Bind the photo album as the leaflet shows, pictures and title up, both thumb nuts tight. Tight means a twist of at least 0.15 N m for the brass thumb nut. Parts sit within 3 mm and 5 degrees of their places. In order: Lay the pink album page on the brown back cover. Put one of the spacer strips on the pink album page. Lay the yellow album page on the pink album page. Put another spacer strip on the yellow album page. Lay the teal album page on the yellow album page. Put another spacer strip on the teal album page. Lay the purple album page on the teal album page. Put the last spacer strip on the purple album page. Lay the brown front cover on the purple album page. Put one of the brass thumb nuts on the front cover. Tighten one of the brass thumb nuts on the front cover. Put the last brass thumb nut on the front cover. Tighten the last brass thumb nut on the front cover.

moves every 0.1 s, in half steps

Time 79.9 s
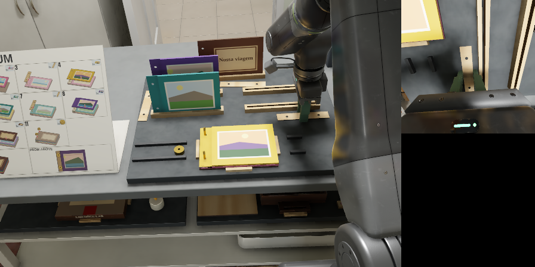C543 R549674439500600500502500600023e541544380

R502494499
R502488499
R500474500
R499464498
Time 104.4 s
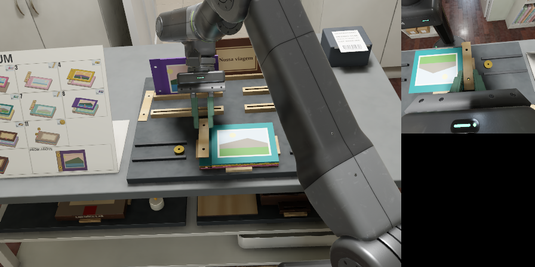C543 R486662421498579438400499501023e510560386

R502508499500500503500
R502510499
R503514497
R502516499
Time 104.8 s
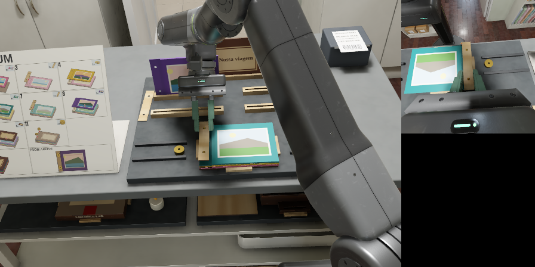C543 R486665421497578438400498502023e510561387

R502514499
R502508499
hold
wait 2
R502500499500500500511
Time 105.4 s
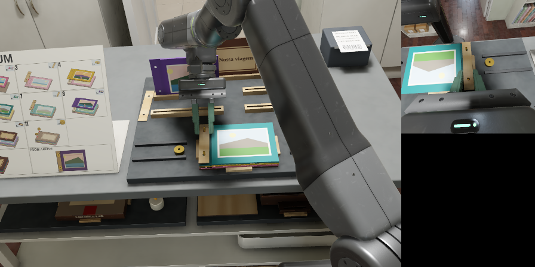C543 R486667422497579438400498502023e510562388

hold
hold
hold
hold
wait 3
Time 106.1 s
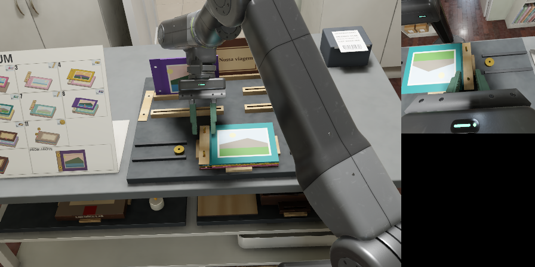C543 R486667422497579438400498502034e510562388

R503488497
R503480497
R504468499498508504500
R506464501495518507496
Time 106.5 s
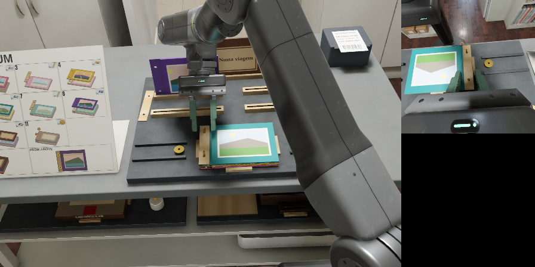C543 R486663422495578438400497504034e511560387

R512466506490534510500
R516472510487546516500
R519478520484556518500
R520482528481560521500
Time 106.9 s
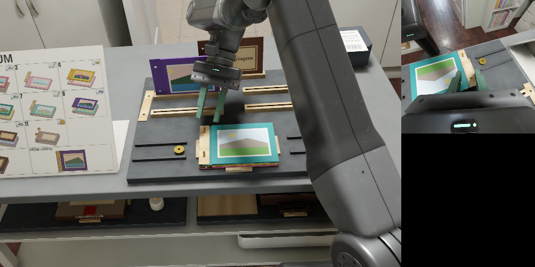C543 R489657424467571437407489536030e522557389

R520484540479562522500
R522482549479562522500
R522482559479560522500
R523482566479560525500
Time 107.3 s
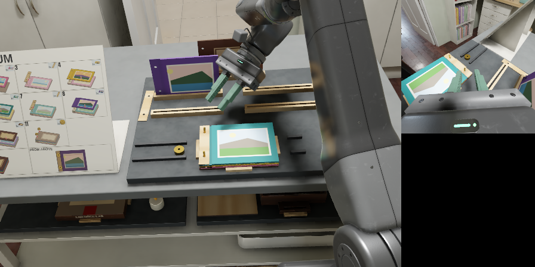C543 R494654435431553451435485575030e536558394

R523482576477560526500
R524480584477558526500
R523482592477556526500
R523486595477554526500
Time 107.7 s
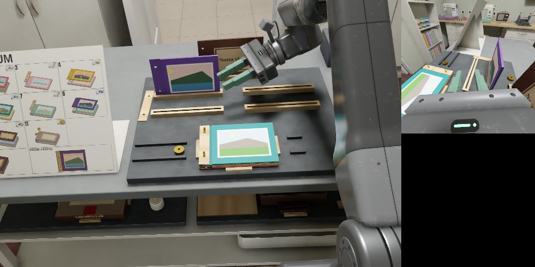C543 R499650453407531480476491597030e549563400

R517494581482544522500
R508500561488532517500
R498506532493518511500
R494508512
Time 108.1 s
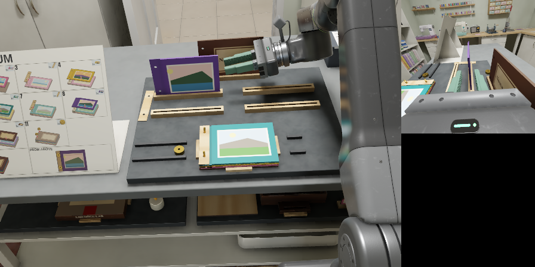C543 R501650467402518501501500600030e554568404

R496504501500502500500
hold
hold
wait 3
R499500498
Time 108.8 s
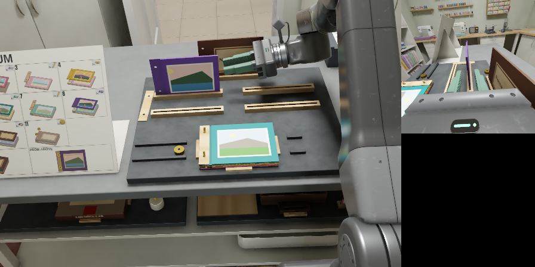C543 R501651467402518502502500600030e554569404

R497500497
hold
hold
hold
R496500498
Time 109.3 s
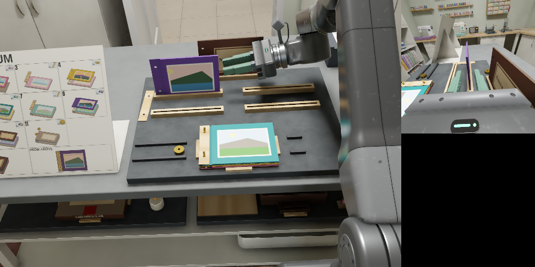C543 R501651467402518502502500600030e554569404

R492500499
R483502498
R476504496
R472504497498500501500
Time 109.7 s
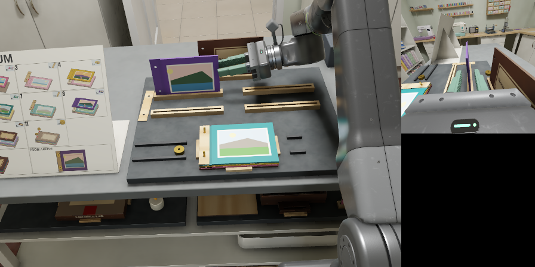C543 R496652467402517502502500600030e552569404

R472504497
R479502499
R486500499
hold
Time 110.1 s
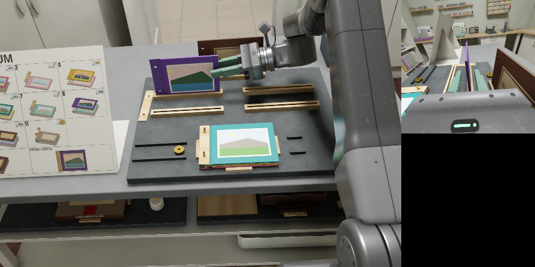C543 R492652467401517502502501600030e549570405

hold
R500498497501500502470
hold
hold
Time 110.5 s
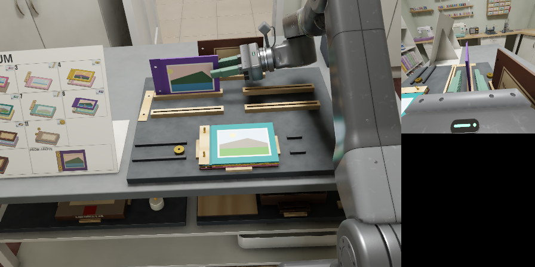C543 R492652467401516502502500600030e549570405

hold
hold
hold
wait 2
R500492497
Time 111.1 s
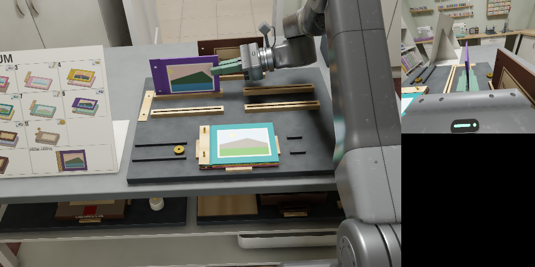C543 R492652467401516502502500600004e549570405

R500484497
R500472497
R500460497499500498500
R503456495496500498500
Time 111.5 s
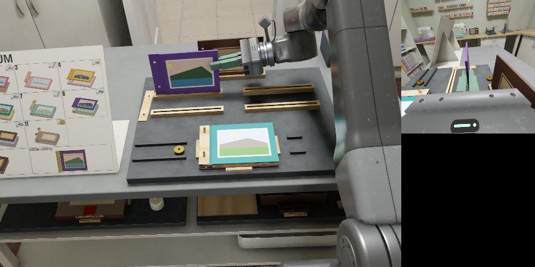C543 R492647467401517502502500600004e549567402

R507458487492500499500
R517472473476502499500
R527486457462504497500
R536500443449504498500
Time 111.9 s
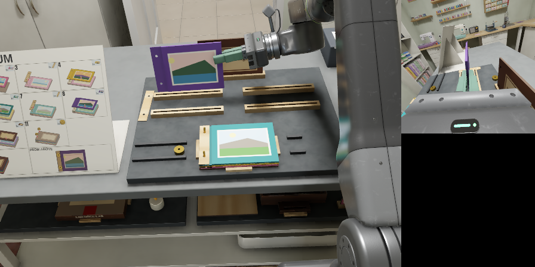C543 R496641462402519500504517598004e551560398

R541510433441506497500
R544516431437506495500
R544514428435506493500
R543514429435506493500
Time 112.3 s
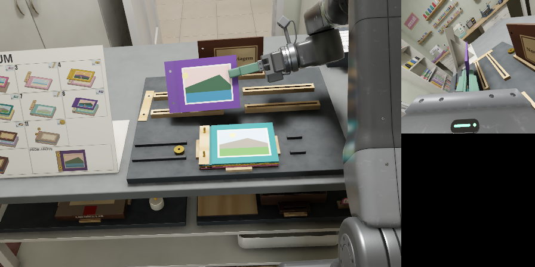C543 R505644447402521496509560580004e556556394

R543514429435506496500
R543516429435504496500
R544514431437504495500
R544514431437504495500
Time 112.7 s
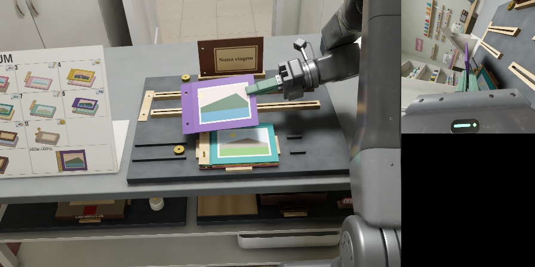C543 R514648432402520491514590542004e561554391

R540514432438506494500
R534516444449504495500
R524518457462502497500
R514522476476500499500
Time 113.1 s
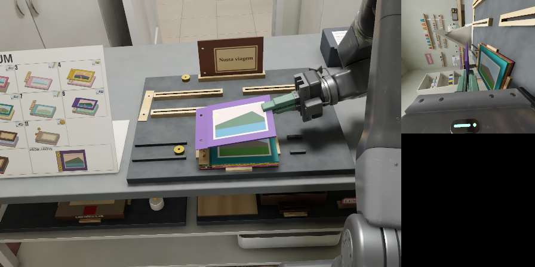C543 R521651420403518487518598504004e566555391

R506522488
R501518494497500500500
R500510497
hold
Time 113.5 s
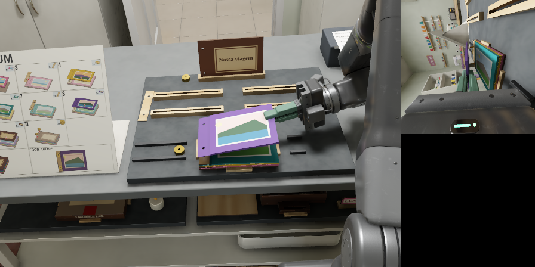C543 R522655419403518486518598499004e567557393

hold
hold
R499500498
hold
hold
R499498498
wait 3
R499502498
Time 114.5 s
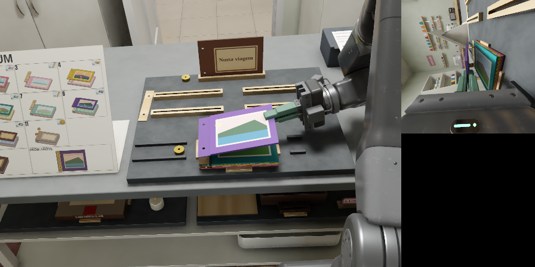C543 R522655419403518486518598499004e567557394

R499504498
R499506498
R499508496
R499508496
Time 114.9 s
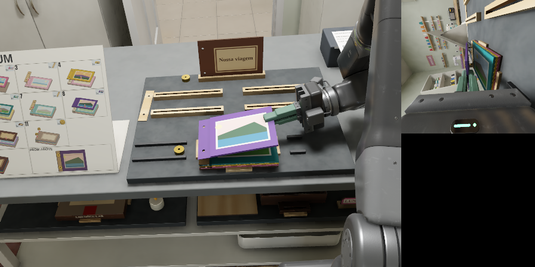C543 R522657419403518486518598499004e567559395

R499508498500502497500
R499506498501502494500
R497504497501500494500
R497504497501500494500
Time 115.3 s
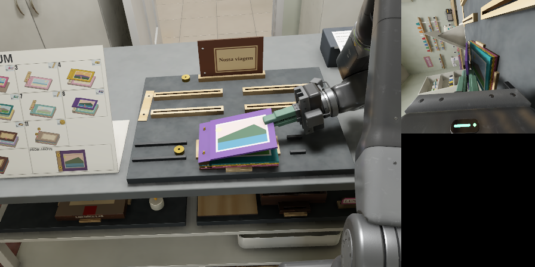C543 R522659419403521486522598500004e566558394

R499502498
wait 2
R499498498500500500540
R499498498500500500540
R499498498500500500540
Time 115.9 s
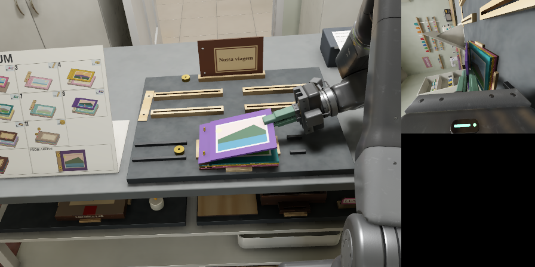C543 R522659419403522486523597500010e566558394

R499500498500500500540
R500500497500500500520
hold
hold
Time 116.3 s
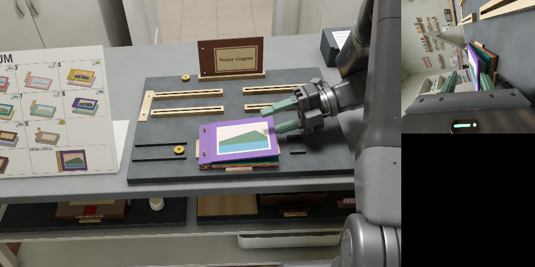C543 R522659419403522486523597499052e566558394

R499498498
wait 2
R503498497
R512498498
R522496498
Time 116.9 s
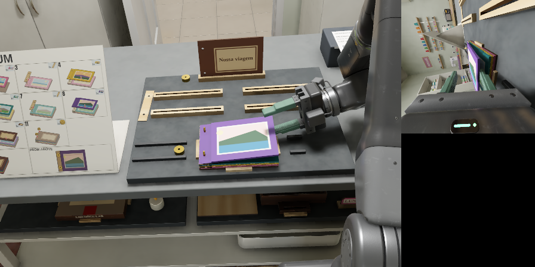C543 R523659419404522486523597499052e567558394

R529492497502498499500
R521486501506492498500
R507482505515486496488
R479482512526474491500
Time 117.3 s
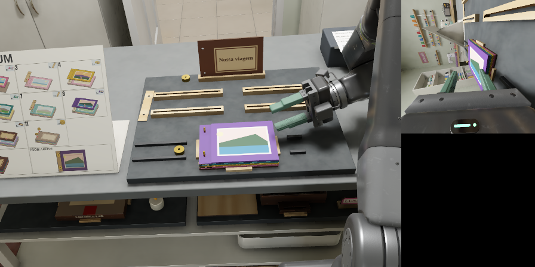C543 R527656420405526481525596509052e568556392

R456484515536462487500
R438488522541456487500
R432492524545452489500
R431496523546450491500
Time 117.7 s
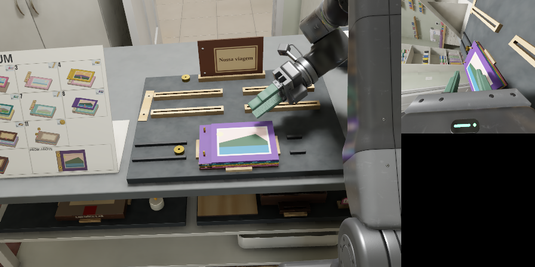C543 R514654425419544461524585547040e553553391

R431498523546448491500
R433498526545448492500
R435498527545448495500
R435500527543446496500
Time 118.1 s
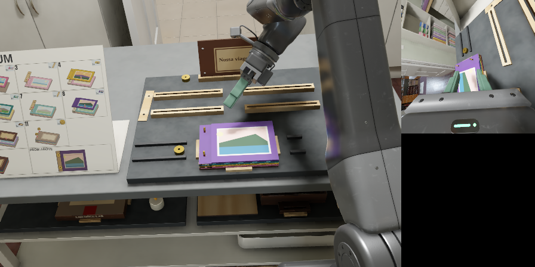C543 R501654431437561452507566575040e538553390

R435502527542446497500
R436504529542444497500
R436504529540444498500
R434504530538444500500
